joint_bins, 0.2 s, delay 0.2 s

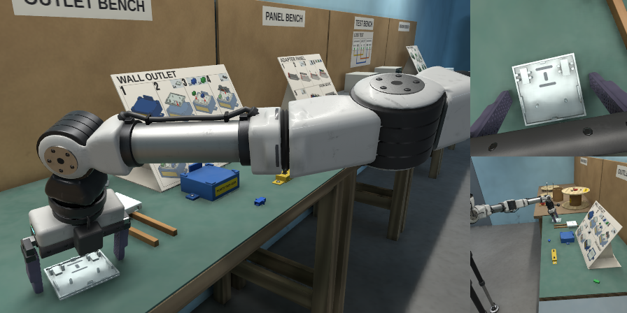R joints -41 78 78 36 -88 -72 -136, 945 236 815, 28 -20 -94, -58 -82 0, 110. Torso joints 639. Base. Camera 598 627 1139, 24 -92 -31, -97 -25 -1

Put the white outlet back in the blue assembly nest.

128 128 128 128 128 128 128 174 128 128 128 128
